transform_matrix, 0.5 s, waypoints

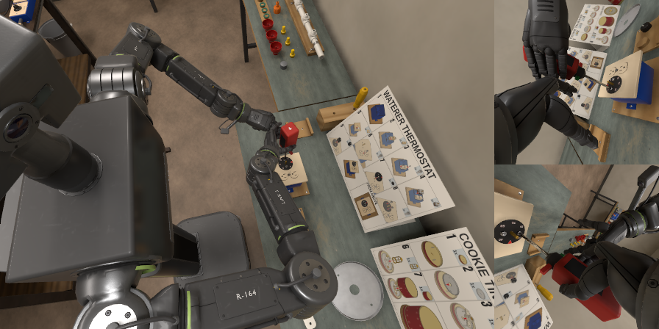R 455 185 238, 90 24 -37, -34 91 -23, 36, tips 18 12 104, 17 62 106, 2 59 107, -10 56 102, -24 83 88. L 417 260 182, 45 6 -89, -71 62 -32, 81, tips 13 11 103, 20 -89 104, 5 -89 105, -8 -34 56, -18 -33 50. Base. Camera 286 -184 953, 3 40 -92, 98 -20 -6
right matrix: -0.282 -0.344 0.896 0.455 -0.336 0.910 0.244 0.185 -0.899 -0.232 -0.372 0.238; gripper: 0.036; thumb: 0.018 0.012 0.104; index: 0.017 0.062 0.106; middle: 0.002 0.059 0.107; ring: -0.010 0.056 0.102; little: -0.024 0.083 0.088
left matrix: -0.536 -0.712 0.454 0.417 -0.779 0.624 0.058 0.260 -0.325 -0.322 -0.889 0.182; gripper: 0.081; thumb: 0.013 0.011 0.103; index: 0.020 -0.089 0.104; middle: 0.005 -0.089 0.105; ring: -0.008 -0.034 0.056; little: -0.018 -0.033 0.050
base: 0.000 0.000 0.000

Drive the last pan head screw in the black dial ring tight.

right matrix: -0.283 -0.344 0.895 0.455 -0.338 0.909 0.243 0.184 -0.898 -0.233 -0.374 0.231; gripper: 0.021; thumb: 0.016 0.038 0.097; index: 0.017 0.050 0.104; middle: 0.003 0.049 0.103; ring: -0.011 0.052 0.101
left matrix: -0.536 -0.712 0.453 0.417 -0.779 0.624 0.060 0.260 -0.325 -0.321 -0.889 0.182; index: 0.020 -0.089 0.105; little: -0.018 -0.033 0.049
